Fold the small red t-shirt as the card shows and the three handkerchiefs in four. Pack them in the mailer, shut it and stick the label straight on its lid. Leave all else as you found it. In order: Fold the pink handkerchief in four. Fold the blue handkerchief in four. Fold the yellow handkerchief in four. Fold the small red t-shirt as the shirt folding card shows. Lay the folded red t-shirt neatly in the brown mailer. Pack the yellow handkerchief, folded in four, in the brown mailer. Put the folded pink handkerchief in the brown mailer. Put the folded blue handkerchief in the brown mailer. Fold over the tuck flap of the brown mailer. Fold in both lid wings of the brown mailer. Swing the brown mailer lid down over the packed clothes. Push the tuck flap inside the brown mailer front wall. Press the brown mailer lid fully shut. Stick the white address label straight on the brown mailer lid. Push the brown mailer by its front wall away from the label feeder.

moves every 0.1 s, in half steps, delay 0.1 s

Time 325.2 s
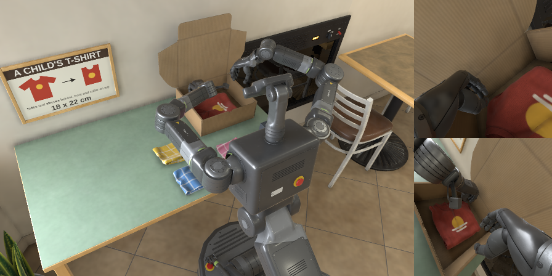C545 R548739589500600500413500549041t514519624i521574625m504574625r487575622l472577609e643709557 L498771596488594531534533412002t515461624i521444625m504445625r488447622l472445610e470723492

L490534522t500497500i500504500m500504500e519520513
L493534517t500496500i500504500e516518510
L495526510t500498500i500501500e512516508
L497512503t500493498i500504499m500502499
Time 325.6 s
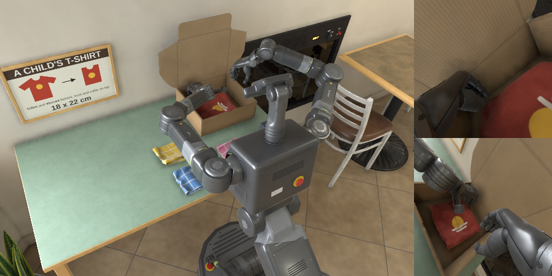C545 R548739589500600500413500549041t514519624i521574625m504574625r487575622l472577609e643709557 L496779601488594532534534412000t515459624i521447626m504449625r488449622l472447610e473727494

L499500498t501488495i499507497m500504498
Lt501489496
Lt500497499i500502499m500501500
L500500497
L500504497
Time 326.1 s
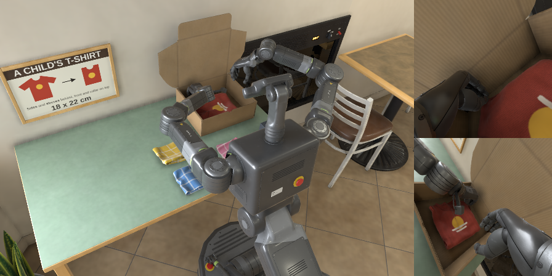C545 R548739589500600500413500549041t514519624i521574625m504574625r487575622l472577609e643709557 L496779601487594532534534412000t515457624i521447625m504450625r488449622l472447610e473727494

L499508498t501497499
L499508498
L499508498t501496499i499504499r500504500l500504500
L499508498t501491497i499506498m500503499
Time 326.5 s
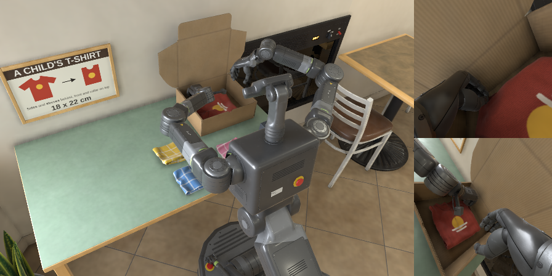C545 R548739589500600500413500549041t514519624i521574625m504574625r487575622l472577609e643709557 L496782601488594532534534412000t515458624i521447625m504450625r487450622l472448610e474729495

L499510498t501488495i499507497m500503498
L499510498i499507497
L499508498t502489496
L499508498
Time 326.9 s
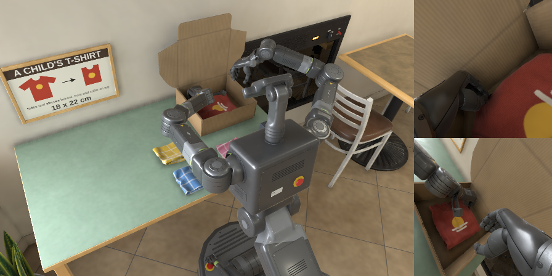C545 R548739589500600500413500549041t514519624i521574625m504574625r487575622l472577609e643709557 L496784601488594532534534412000t514456623i521447625m504451625r488453622l472451610e474730495

L499506496
hold
L499498498m501503499
hold
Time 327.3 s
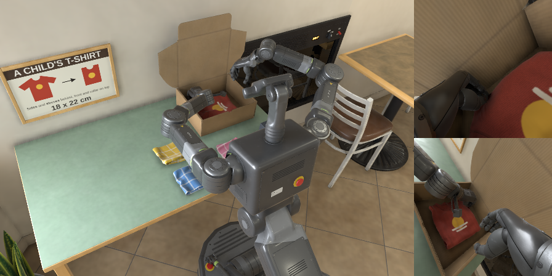C545 R548739589500600500413500549041t514519624i521574625m504574625r487575622l472577609e643709557 L496785601488594532534534412000t515455623i520447625m504450625r488453622l472451610e474731495

hold
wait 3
L501498492
L504498486
L504498486
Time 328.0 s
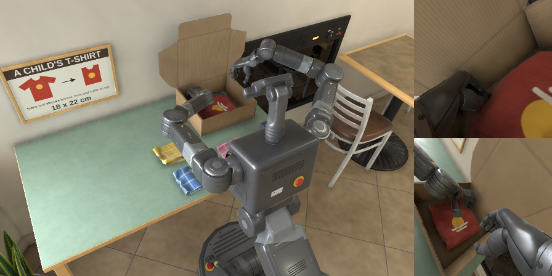C545 R548739589500600500413500549041t514519624i521574625m504574625r487575622l472577609e643709557 L496785600487594532534534412000t515455623i520447625m504450625r488453622l472451610e473731494

L507498486
L507498486
L507498486
L505498488
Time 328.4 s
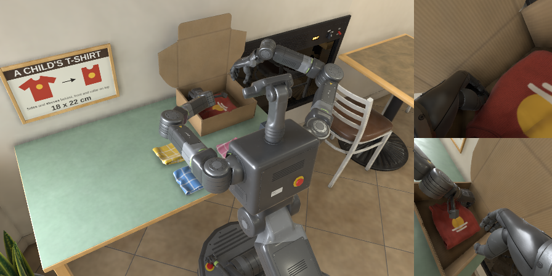C545 R548739589500600500413500549041t514519624i521574625m504574625r487575622l472577609e643709557 L498785598487594532534534412000t515455623i520447625m504450625r488453622l472451610e472731493

L505498488
L504498486
L504498486
hold
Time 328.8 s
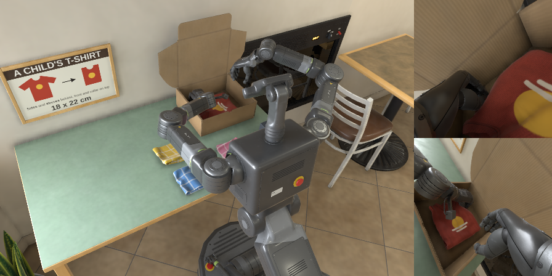C545 R548739589500600500413500549041t514519624i521574625m504574625r487575622l472577609e643709557 L499785595487594532534534412000t515455623i520447625m504450625r488453622l472451610e471731492

hold
hold
hold
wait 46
L499494498
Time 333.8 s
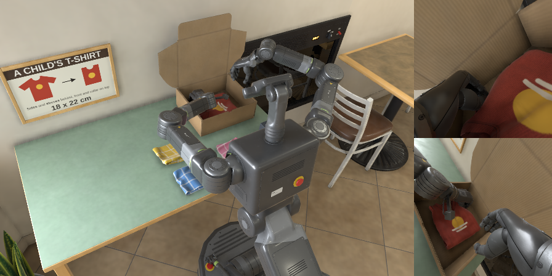C545 R548739589500600500413500549041t514519624i521574625m504574625r487575622l472577609e643709557 L499785595488594532534534412000t515455623i520447625m504450625r488453622l472451610e471731492

R500498497500498500500 L497490503502502499500
L495488504
R502496496500498500500 L494484502
R502496493500498500500 L496480501
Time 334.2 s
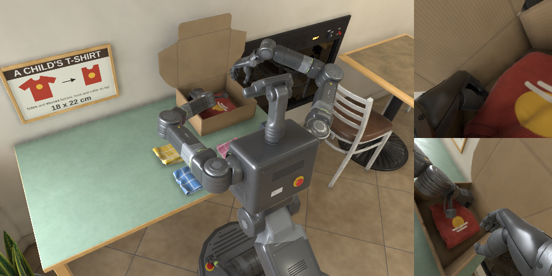C545 R548739589500600500412500548041t514519624i521574625m504574625r487575622l472577609e643709557 L499783596488594532533534412000t515455623i520447625m504450625r488453622l472451610e470730492

R502496493500496500500 L496478501
R502498493500494500500 L497476500i500508497
R502498490500494500500 L497472497499502498500t501494498i500506498m500502499e500480503
R502498485501492502500 L499464496497504500500t501491497i500507498m500503499
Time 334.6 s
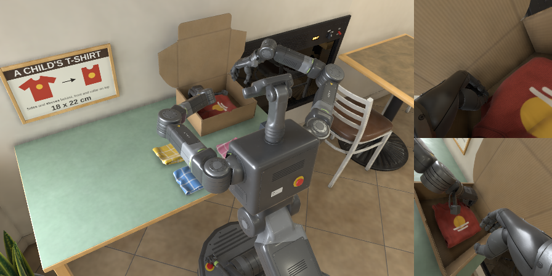C545 R549739588500600500410500544041t514519624i521574625m504574625r487575622l472577609e644710557 L498778597489594532533534412000t515456623i521447626m504450625r488453622l472451610e470727492

R504496478501490502500 L499456493497504500500i499508497
R505498472500488500500 L499448490497504500500t501494498i499505498m500501499r500498500l500498500
R506498468500488500500 L499442487496506498500t501500500i500501499m500498500r500495500l500495500
R507498462501488502500 L500442484496506498500t500507501i500496500m500493501r500493500l500491500e490462488
